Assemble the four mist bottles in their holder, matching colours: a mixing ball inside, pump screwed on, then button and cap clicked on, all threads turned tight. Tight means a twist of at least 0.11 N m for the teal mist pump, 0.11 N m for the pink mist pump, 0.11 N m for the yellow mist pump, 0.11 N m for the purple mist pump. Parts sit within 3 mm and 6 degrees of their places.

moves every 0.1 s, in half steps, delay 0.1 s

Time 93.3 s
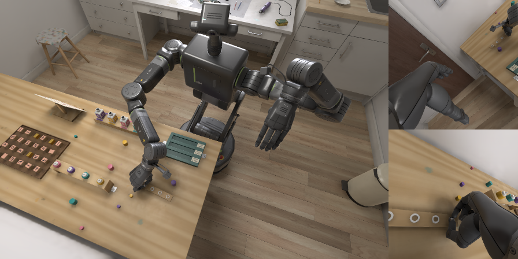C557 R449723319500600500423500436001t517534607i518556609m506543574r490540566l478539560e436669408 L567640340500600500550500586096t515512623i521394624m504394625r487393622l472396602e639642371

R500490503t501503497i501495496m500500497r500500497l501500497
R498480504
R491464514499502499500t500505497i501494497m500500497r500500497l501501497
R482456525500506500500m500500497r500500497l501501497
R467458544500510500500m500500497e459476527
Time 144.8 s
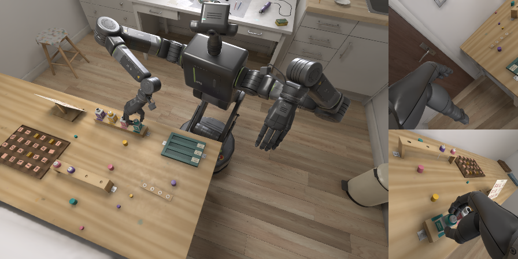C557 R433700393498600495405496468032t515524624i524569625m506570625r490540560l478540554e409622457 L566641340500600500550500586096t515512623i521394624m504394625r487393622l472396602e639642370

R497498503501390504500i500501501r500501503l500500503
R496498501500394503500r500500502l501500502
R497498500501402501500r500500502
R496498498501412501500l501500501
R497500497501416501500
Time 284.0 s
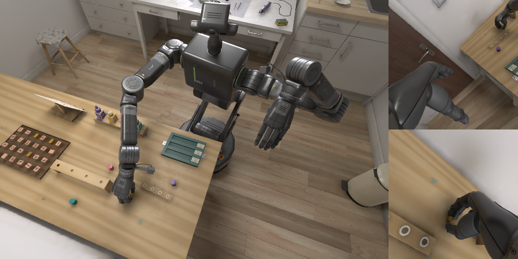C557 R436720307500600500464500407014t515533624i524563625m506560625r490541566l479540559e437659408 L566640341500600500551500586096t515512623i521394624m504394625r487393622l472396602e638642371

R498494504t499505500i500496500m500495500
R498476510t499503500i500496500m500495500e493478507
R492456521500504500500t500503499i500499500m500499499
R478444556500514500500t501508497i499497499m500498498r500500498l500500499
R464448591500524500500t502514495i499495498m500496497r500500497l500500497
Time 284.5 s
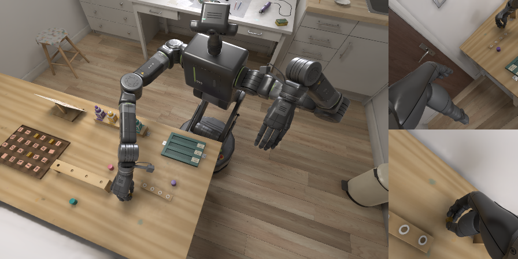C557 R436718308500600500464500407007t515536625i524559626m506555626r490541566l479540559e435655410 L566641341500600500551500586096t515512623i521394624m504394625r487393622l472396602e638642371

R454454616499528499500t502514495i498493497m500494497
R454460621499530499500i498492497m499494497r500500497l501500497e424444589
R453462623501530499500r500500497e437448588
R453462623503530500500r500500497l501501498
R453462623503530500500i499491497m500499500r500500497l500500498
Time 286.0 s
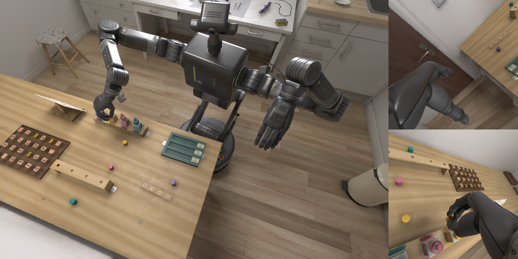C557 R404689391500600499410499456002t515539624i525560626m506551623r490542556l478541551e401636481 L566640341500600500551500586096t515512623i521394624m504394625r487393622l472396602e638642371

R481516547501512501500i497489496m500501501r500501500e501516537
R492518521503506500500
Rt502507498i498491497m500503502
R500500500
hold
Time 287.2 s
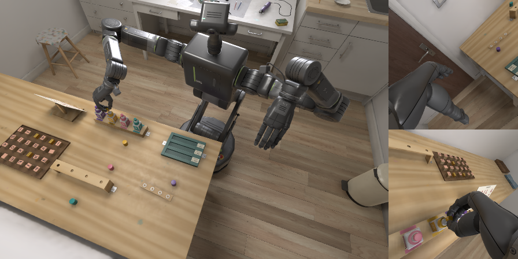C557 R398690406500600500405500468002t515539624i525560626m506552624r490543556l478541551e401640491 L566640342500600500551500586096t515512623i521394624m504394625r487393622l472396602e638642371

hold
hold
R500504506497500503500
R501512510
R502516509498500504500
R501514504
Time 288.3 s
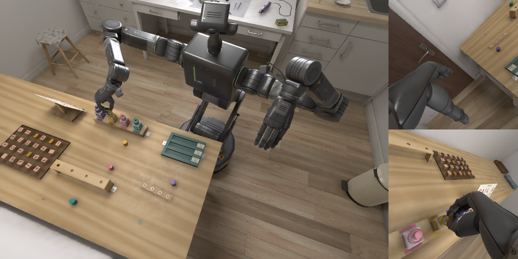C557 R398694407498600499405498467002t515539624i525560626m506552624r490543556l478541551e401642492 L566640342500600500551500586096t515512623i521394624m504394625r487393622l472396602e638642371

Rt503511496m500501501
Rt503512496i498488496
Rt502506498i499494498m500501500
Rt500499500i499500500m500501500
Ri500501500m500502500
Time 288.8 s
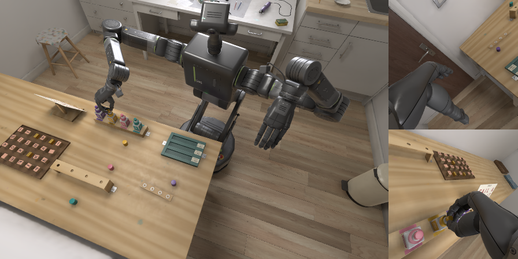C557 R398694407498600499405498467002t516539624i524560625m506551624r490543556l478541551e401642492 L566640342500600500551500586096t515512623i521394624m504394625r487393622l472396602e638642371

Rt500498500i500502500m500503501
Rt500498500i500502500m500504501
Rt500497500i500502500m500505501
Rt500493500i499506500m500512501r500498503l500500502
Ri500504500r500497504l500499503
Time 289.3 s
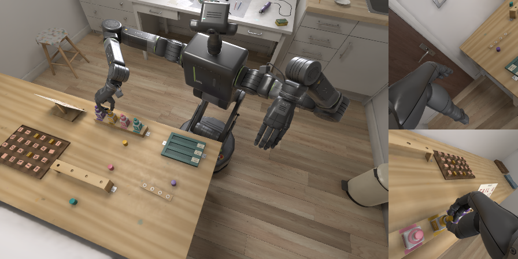C557 R398694407498600499405498467009t515536624i524563626m506555624r490543556l478541551e401642492 L566640342500600500551500586096t515512623i521394624m504394625r487393622l472396602e638642371

Rt500495501i500501500r500498506l501498506
Ri500498500
R499490501l500500503
R497472500500500497500t500499500r500500502l500500502
R486466494502500496500r500500502l500500502
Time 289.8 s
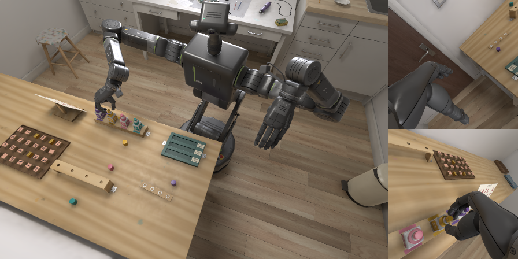C557 R398693407498600499405498467022t515529625i524565626m506565625r490540563l478540557e401642492 L566640342500600500551500586096t515512623i521394624m504394625r487393622l472396602e638642371

R471476486503500494500r500500502
R467492485503500494500r500500502
R481502491
R494504497
R501506501
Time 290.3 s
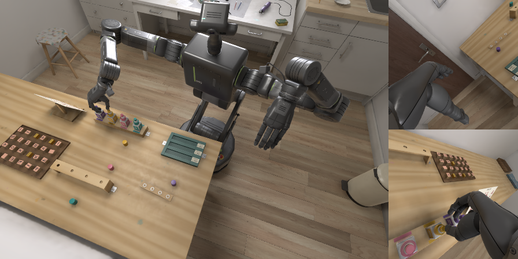C557 R393690404503600501405503468022t515528625i524565626m506565625r490540566l478539559e401641490 L566640341500600500551500586096t515512623i521394624m504394625r487393622l472396602e638642371

R501510501
R501516501
R500522500
R499530501e500500500
R497532503e500500500
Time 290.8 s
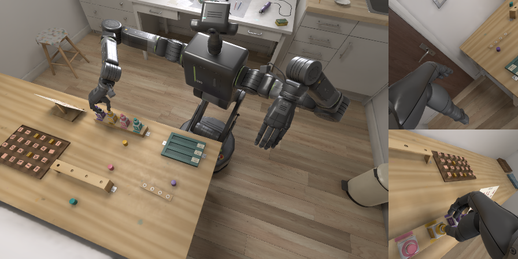C557 R394692404502600500406502467025t514526625i524565626m506565625r490540566l478539559e401642490 L566640342500600500551500586096t515512623i521394624m504394625r487393622l472396602e638642371

Rt502503500e499506501
R494520503t502503500
R494502503
R494486503t502503500
R496472501t502503500
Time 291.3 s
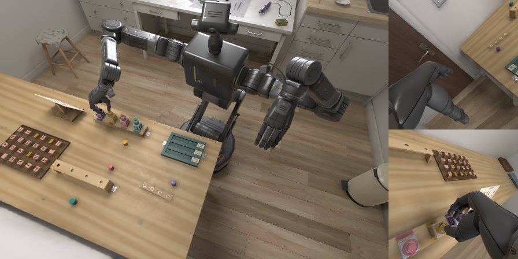C557 R393692404503600501406504467023t515528624i524565626m506565625r490540566l478539559e401641490 L566641342500600500551500586096t515512623i521394624m504394625r487393622l472396602e638642371

R500468500t501501500
Rt500499500
Rt499499500
Rt499499500
hold
R500498500t500497500i500502500m500503500
R503490483t500492500i500508500m500508500
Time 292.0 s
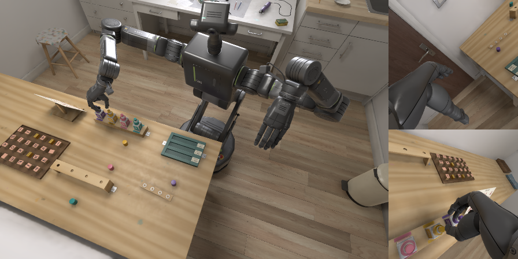C557 R393687404502600501405502467022t515529624i524565626m506565625r490540566l478539559e401640490 L566640342500600500551500586096t515512623i521394624m504394625r487393622l472396602e638642371

R509484462t500490500i500510500m500510500
R516498428e503468427
R519518400499500501500e507468398
R523534383e513474379
R526540381
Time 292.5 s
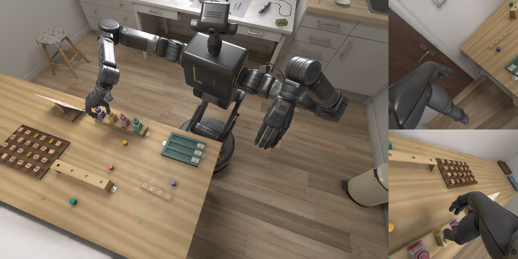C557 R395687394502600501405502468041t515519624i524575626m506575625r490540566l478539559e401635477 L566640342500600500551500586096t515512623i521394624m504394625r487393622l472396602e638642371

R526542381499500501500
R524544382
R524542382497500503500
R524544382e548524382
R523548389
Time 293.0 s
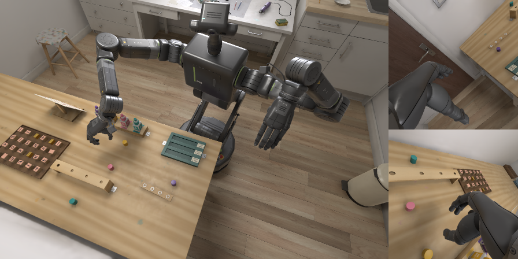C557 R402698361501600501405501468043t515518624i524576626m506576625r490540566l478539559e408636446 L566640341500600500551500586096t515512623i521394624m504394625r487393622l472396602e638642371

R519552403
R512552434499500501500
R504542466
R499524490
hold
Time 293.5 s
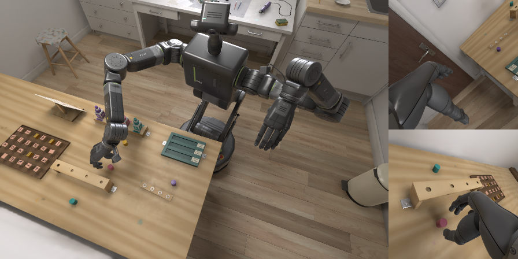C557 R406711340500600501405501468043t515518624i524576626m506576625r490540566l478539559e419644426 L566641341500600500551500586096t515512623i521394624m504394625r487393622l472396602e638642371

hold
hold
hold
R504514502t500506500i500494500m500495500
R508530503
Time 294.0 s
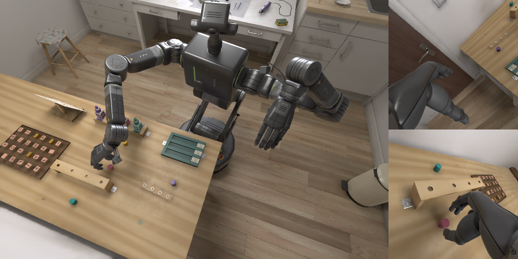C557 R406712340500600500405500468043t515518624i524576626m506576625r490540566l478539559e419645425 L566640341500600500551500586096t515512623i521394624m504394625r487393622l472396602e638642371

R508536503t500506500i500494500
R503526503t500505500i500494500m500495500
R500514503t500504500i500494500
Rt500504500i500494500m500495500
Rt500504500i500494500m500495500
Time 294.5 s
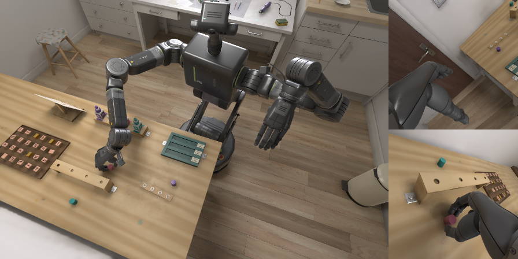C557 R407719340500600500405500468026t515526624i524566626m506568625r490540566l478539559e419649424 L566641341500600500551500586096t515512623i521394624m504394625r487393622l472396602e638642371

R500498503t500505500i500494500m500495500
Ri500493500m500495500
R498494504t500499500i500499499m500495500
R500476508500498500500m500495500e498480504
R501454518500496500500t501508498i499494498m500499499
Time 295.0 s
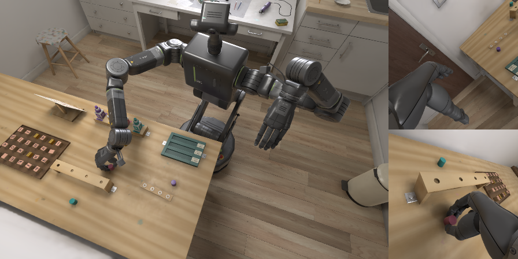C557 R407719340500600500405500468018t515528625i525560626m506561625r490540566l478539559e419649424 L566640341500600500551500586096t515512623i521394624m504394625r487393622l472396602e638642371

R507438548500488500500t501516496i498491498m500499498r500500497l501500498
R511432583500480500500
R511432607500474500500m500496499r500500497l501500497e445450608
R514436615500472500500t502513496i498490497m500495498r500500497e450456620 Le500500500
R514438615500472500500t502515496i498489497m500494498l500500498e457470624
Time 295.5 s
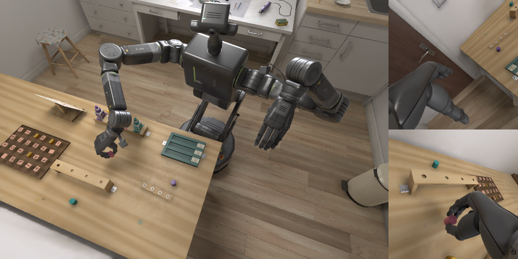C557 R409706351500600500409500458016t514531624i524560626m506562625r490540563l479539557e410638440 L566640341500600500551500586096t515512623i521394624m504394625r487393622l472396602e638642371

R515438617501470499500i498489496m500494497r500500497l500500498e465480627
R515438617501470499500l500500498e474488631
R515440617501470499500r500501497l500501498
R515446617501472499500t503516495m500495498l500501498
R516458608501472499500
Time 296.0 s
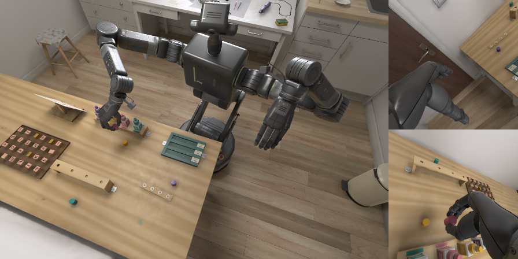C557 R413690382499600499424499435015t514530625i524559626m506561624r490540559l479540554e402633472 L566640341500600500551500586096t515512623i521394624m504394625r487393622l472396602e638642371

R511484580501480499500r500501498l500501498
R505508547503488500500
R501514521503494500500
Rr499501499
hold
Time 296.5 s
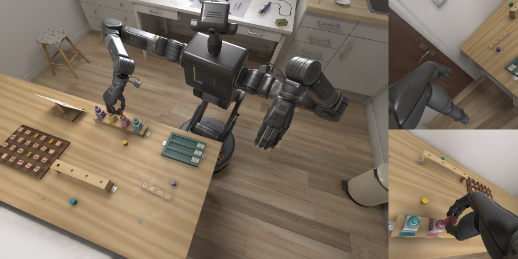C557 R415686399500600500434499425015t515530624i524559626m506561625r490541557l478541551e401640491 L566640342500600500551500586096t515512623i521394624m504394625r487393622l472396602e638642371

hold
R501500501
R501502501499500499500
R501508501494500497500
R500514503494500497500
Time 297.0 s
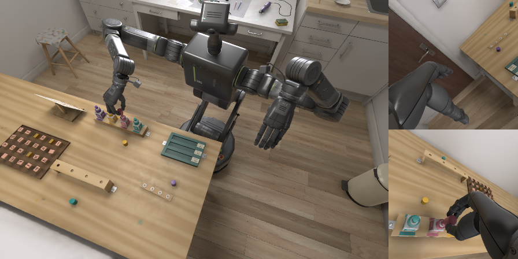C557 R416687399500600499435500424015t515530624i524559626m506561625r490542556l478541551e401640492 L566640342500600500551500586096t515512623i521394624m504394625r487393622l472396602e638642371

R500522503
R499522501
R500522500
R500520500
R500518500e500498500
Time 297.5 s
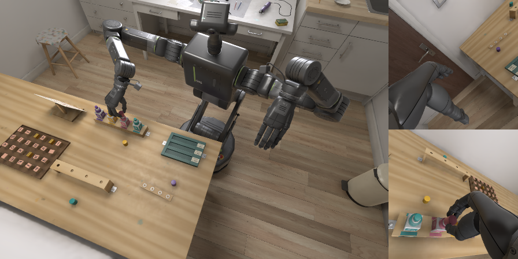C557 R416693399501600497435499424015t515530624i524559626m506561625r490542556l478541551e401643493 L566640342500600500551500586096t515512623i521394624m504394625r487393622l472396602e638642371

R499512501
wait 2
Rt502512497i498491497m500497499r500501500
Rt501504499i499497499m500499500
Rt500499500i500501500m500501500r500499500
Rt500499500i500501500m500501500r500499500
Rt500498500i500502500m500502500
Rt500498500i500502500m500503500
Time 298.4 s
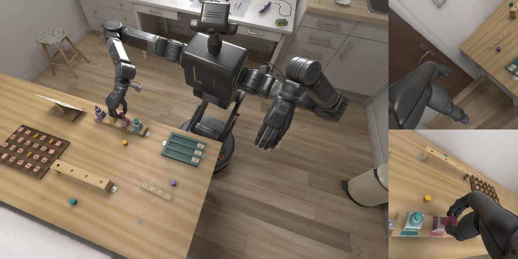C557 R415695399501600497435499424018t515529625i524561626m506562625r490542556l478541551e401643493 L566640342500600500551500586096t515512623i521394624m504394625r487393622l472396602e638642371

Rt500495500i500507500m500506500r500500501l500499501
Rt500495500i499509499m500506500r500498503l501498503
Rt500497500i499507499r500499506l501498505
Rr500499504l501499503
R500494500r500500503l500500502
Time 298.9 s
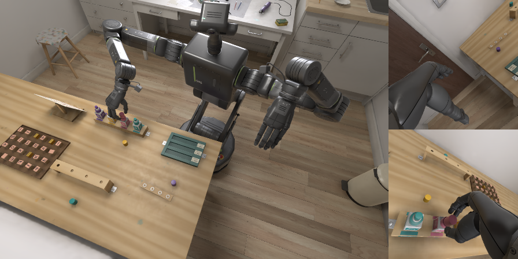C557 R415695399501600497435499424031t515523625i524570625m506569625r490540559l479539554e401643493 L566640342500600500551500586096t515512623i521394624m504394625r487393622l472396602e638642371

R499474499501500501500i500499500r500500502l500500502
R497456494506500503500i500499500r500500502
R484462482506500500500r500500502
R473482471506500497500r500500502l501500502
R477502478r500500502
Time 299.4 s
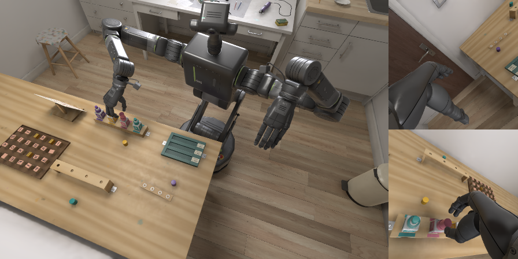C557 R414689398500600500435500424032t514523625i523570625m506569625r490540564l478539557e401640491 L566640342500600500551500586096t515512623i521394624m504394625r487393622l472396602e638642371

R490510490r500500502
R499518501500500500500l500500501
R500522503
R500526503
R499534501t500501500
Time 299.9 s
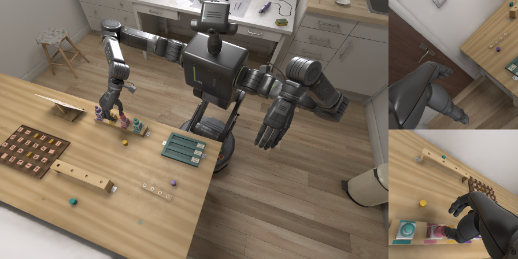C557 R411690395502600501435502424032t515523624i523570625m506569625r490540566l479539559e401640488 L566640342500600500551500586096t515512623i521394624m504394625r487393622l472396602e638642371

R497534503
R497530503
R496514504t503499501
R494496503e503492503
R496480501t503498501
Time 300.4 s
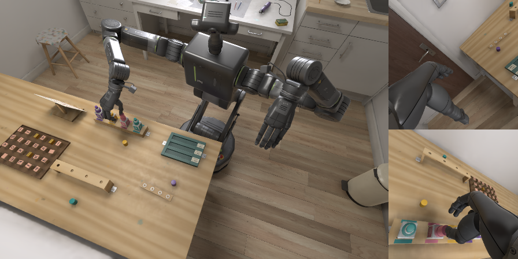C557 R412690395502600502435503424030t513525624i523570625m506569625r490540566l479539559e401640488 L566640342500600500551500586096t515512623i521394624m504394625r487393622l472396602e638642371

R499470501
R501474501t499500500
Rt499500500
hold
hold
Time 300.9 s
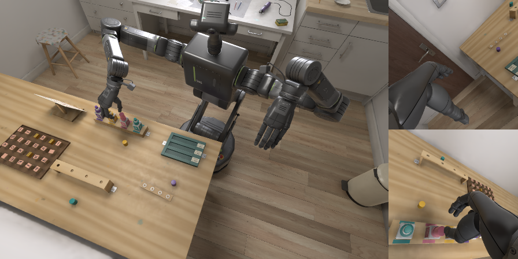C557 R411686395502600502435502424031t515524624i523570625m506569625r490540566l479539559e401638488 L566640342500600500551500586096t515512623i521394624m504394625r487393622l472396602e638642371

R502484493500498500500t500497500i500503500m500503500
R505474482500496500500t500495500i500506500m500506500
R513496455499490501500
R521538431499484501500
R523574422499480501500e499502425
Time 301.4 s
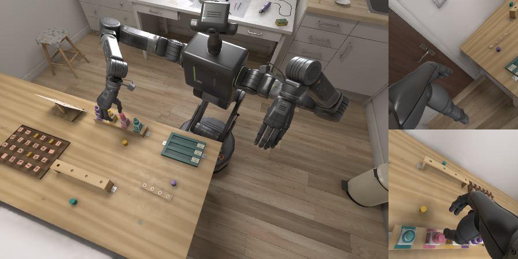C557 R412684391501600501437502422040t515520624i524575625m506574625r490540566l479539559e401636484 L566640342500600500551500586096t515512623i521394624m504394625r487393622l472396602e638642371

R521588426497482503500e500510424
R518594443496486501500e498524436
R514592462497490500500e496530452
R505576485e498530469
R502554496e498524483
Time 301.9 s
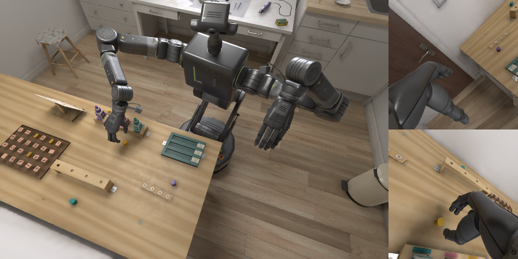C557 R417705374500600501448501415042t515519624i524576625m506575625r490540566l479539559e401639468 L566640341500600500551500586096t515512623i521394624m504394625r487393622l472396602e638642371

R500526500e499512493
hold
hold
hold
hold
R499514501t500504500i500498500m500498500
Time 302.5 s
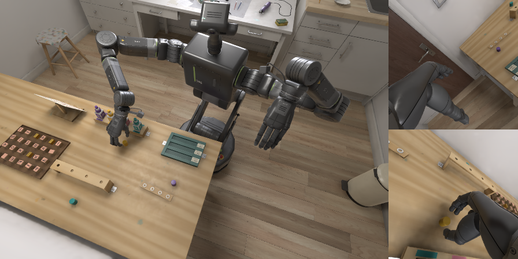C557 R418712373500600500448500414042t515519624i524576625m506575625r490540566l479539559e401642465 L566640341500600500551500586096t515512623i521394624m504394625r487393622l472396602e638642371

R500528500t500507500i500496500m500495500
R501534501i500496500
R501526501t500505500i500496500m500495500
R500516503t500504500i500496500m500495500
Rt500504500i500496500m500495500
